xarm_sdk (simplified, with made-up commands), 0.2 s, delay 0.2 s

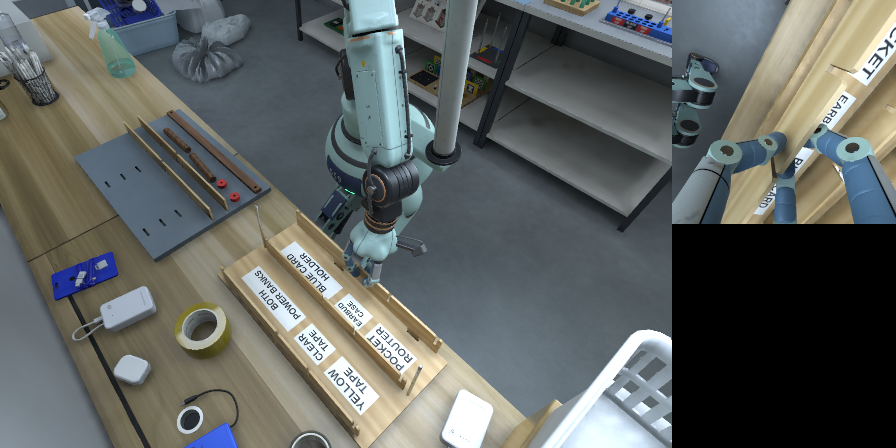R 256 314 74, 18 0 -98, 98 1 18, 10, tips 0 -6 145, 14 10 147, -13 10 147. Base. Camera 604 620 810, -41 -47 -78, -75 66 0
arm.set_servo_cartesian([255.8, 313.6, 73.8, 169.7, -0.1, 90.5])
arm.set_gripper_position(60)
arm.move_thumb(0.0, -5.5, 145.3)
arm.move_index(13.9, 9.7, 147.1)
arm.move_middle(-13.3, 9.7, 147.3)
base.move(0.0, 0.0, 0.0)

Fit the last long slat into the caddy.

arm.set_servo_cartesian([255.4, 314.0, 68.1, 169.2, -1.2, 90.0])
arm.set_gripper_position(0)
arm.move_thumb(0.0, 9.9, 135.9)
arm.move_index(10.8, -2.5, 143.2)
arm.move_middle(-9.8, -2.6, 142.8)
base.move(-0.2, -0.2, 0.0)
